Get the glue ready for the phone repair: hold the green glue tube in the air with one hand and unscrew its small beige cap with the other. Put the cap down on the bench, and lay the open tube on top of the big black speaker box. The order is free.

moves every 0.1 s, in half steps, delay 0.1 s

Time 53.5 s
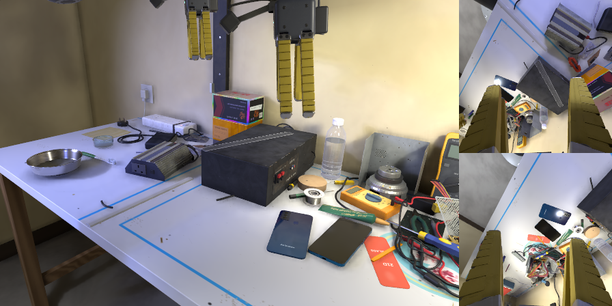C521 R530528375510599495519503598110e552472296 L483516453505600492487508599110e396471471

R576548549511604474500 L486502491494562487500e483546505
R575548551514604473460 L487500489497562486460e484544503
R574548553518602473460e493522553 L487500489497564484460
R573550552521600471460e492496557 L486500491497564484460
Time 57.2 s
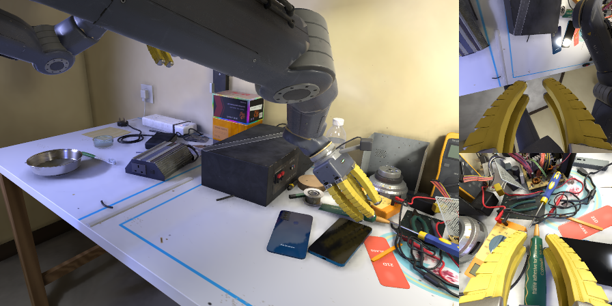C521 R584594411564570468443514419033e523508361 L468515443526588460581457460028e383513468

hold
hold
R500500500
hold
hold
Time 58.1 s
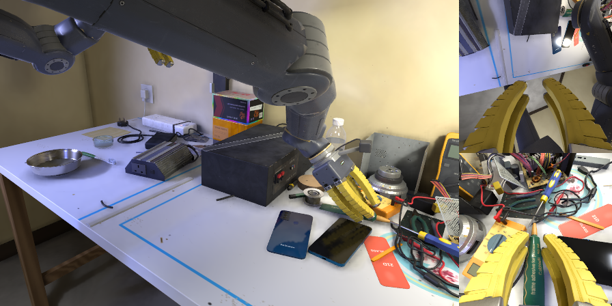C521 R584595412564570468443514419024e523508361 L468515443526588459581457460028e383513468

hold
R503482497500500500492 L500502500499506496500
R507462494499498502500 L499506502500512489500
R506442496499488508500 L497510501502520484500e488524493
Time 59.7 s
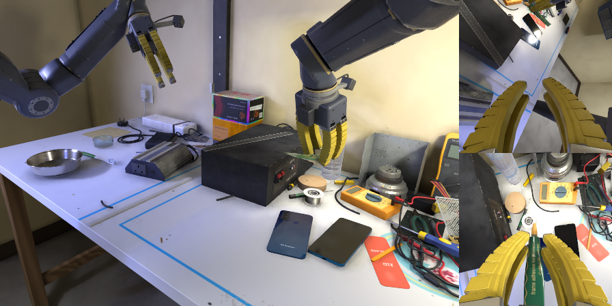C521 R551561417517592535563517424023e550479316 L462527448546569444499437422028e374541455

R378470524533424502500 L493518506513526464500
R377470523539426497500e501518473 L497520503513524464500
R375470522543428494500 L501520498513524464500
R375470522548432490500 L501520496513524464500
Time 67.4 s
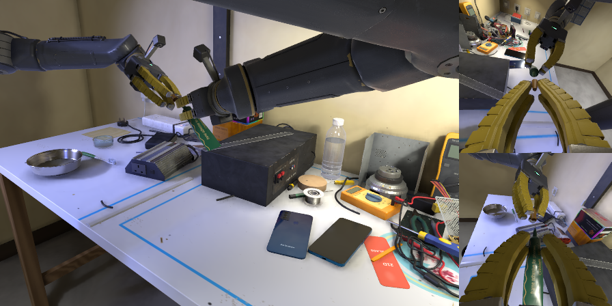C521 R480541430448534578581490558022e549492313 L465539444562542434445463425008e343516473

R557514536480524501500 L490524505544520497500
R580518550476534502500e491534507 L495536496556528497500
R597518561473540503500 L508552477562534499500
R606516566473544503500 L523564460565540502500
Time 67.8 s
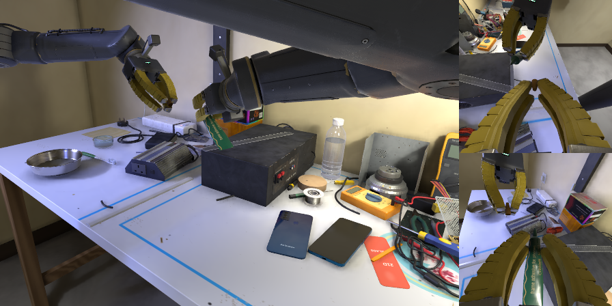C521 R491544438461544581589498545022e548497314 L462544445554560441433488426008e344511475

R609518568473546503500e487508548 L537576445564546504500
R609520568476550502500e485502558 L545582435561548507500
R609528568476556502500e479506569 L546586432556550510500
R603538563478560503500e470514576 L546588432551552512500
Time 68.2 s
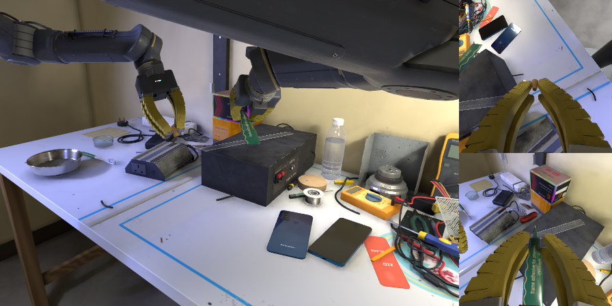C521 R515548452486559579599507512022e545498323 L470560434535585460412515454008e364511474

R578552548481560499500e467524573 L543594439548554515500
R552560532485556499500e463530565 L539598446546556519500
R526554516490540498500 L527588461539552521500
R509542505496522499500 L517574476531544520500
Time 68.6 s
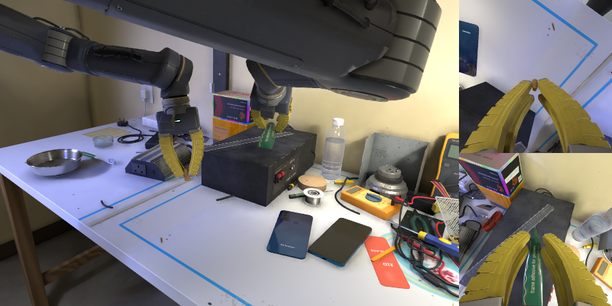C521 R532559463517570569595508469022e539503339 L479581420513598484401513500008e393514464

R500530500499508497500 L508558490520530514500
R500520500501502498504 L502544494510514508500e522524474
R498514499500500500500 L498530499504504501500
R498512499500500500522 L498520499
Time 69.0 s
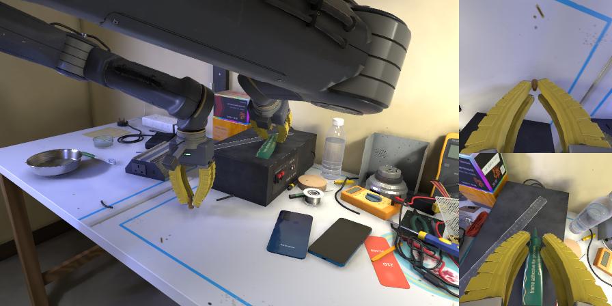C521 R533566464524571566591506460021e536507342 L482595417500600500403500525008e406517455

L500512500500500500500
L500508500
L501504498
hold
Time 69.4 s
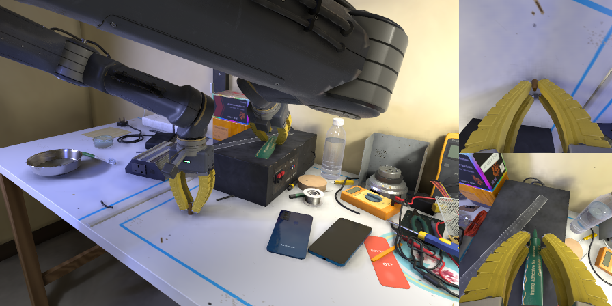C521 R533567463524571566591506460023e536508342 L481598417500600500403500525008e406520454

L500502500
L500502500
hold
hold
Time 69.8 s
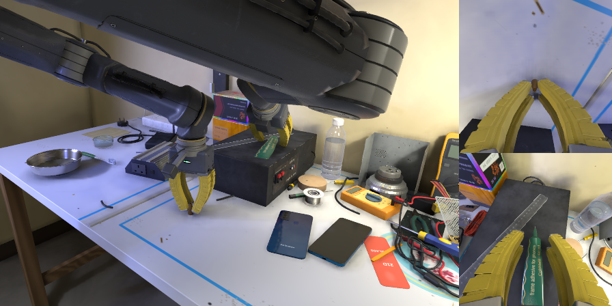C521 R533568463524571566591506460045e535508342 L481598417500600500403500525008e406520454

L500502500500500500524
hold
hold
hold
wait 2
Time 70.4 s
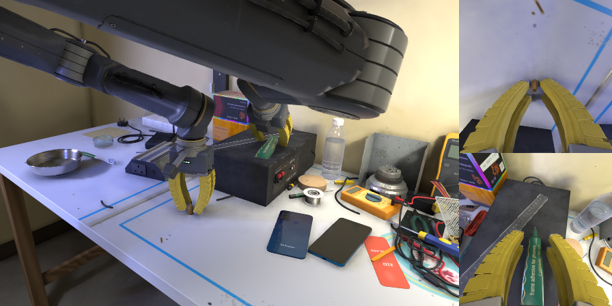C521 R533568463524571566591506460045e535508342 L481598417500600500403500525025e406520454

hold
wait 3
R500492500
R500480500
R501460498 L500492500
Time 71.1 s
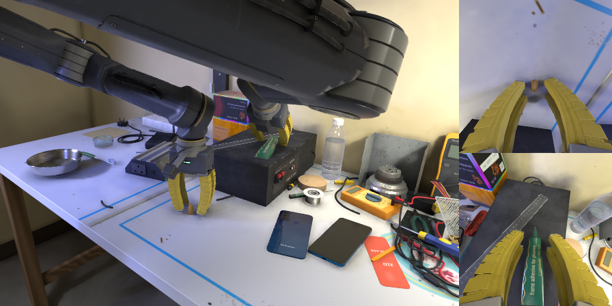C521 R533567463524571566591506460045e536508342 L481598417500600500403500525034e406520454

R499438497 L500480500
R492422486 L498460499
R482416468e526444475 L496438499
R478426460 L485422495
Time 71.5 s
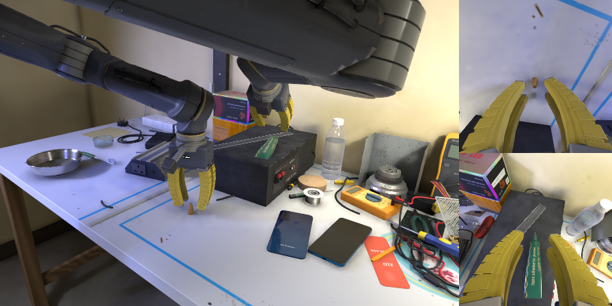C521 R532554462524571566591506460045e539501340 L481594417500600500403500525034e406517455

R481444465 L465416490
R487466478 L458426487
L462444486
R501498498 L476466491
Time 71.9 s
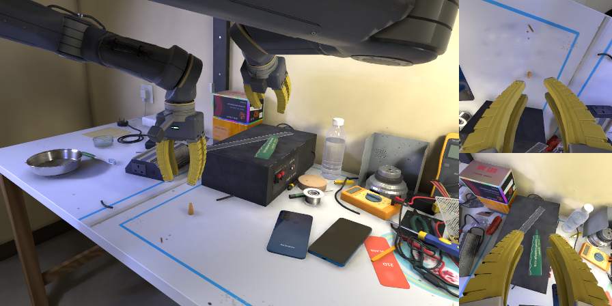C521 R528542455524571566591506460045e543492335 L475576415501600500403500525034e404504462

L488486498
hold
L500502500
hold
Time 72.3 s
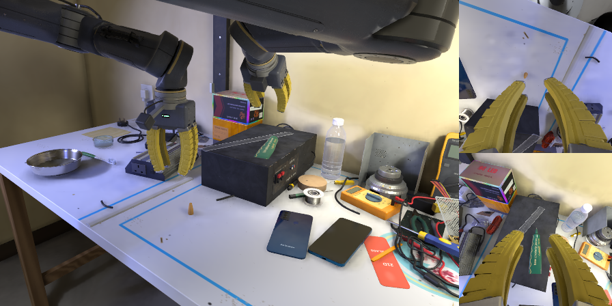C521 R529541455524571566591506460045e543492335 L472572414500600500403500525034e403500464

hold
hold
hold
hold
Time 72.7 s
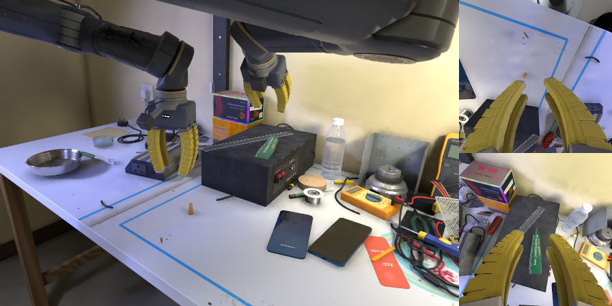C521 R529541455524571566591506460045e543492335 L472572414500600500403500525034e403500464

hold
hold
hold
hold
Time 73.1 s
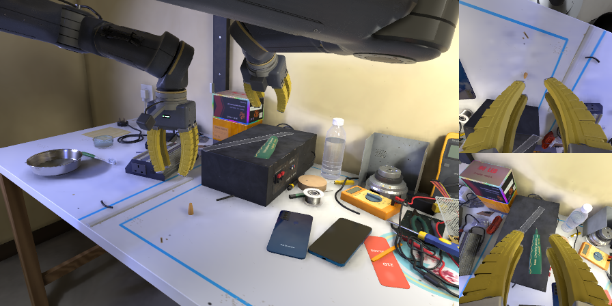C521 R529541455524571566591506460045e543492335 L472572414500600500403500525034e403500464

done
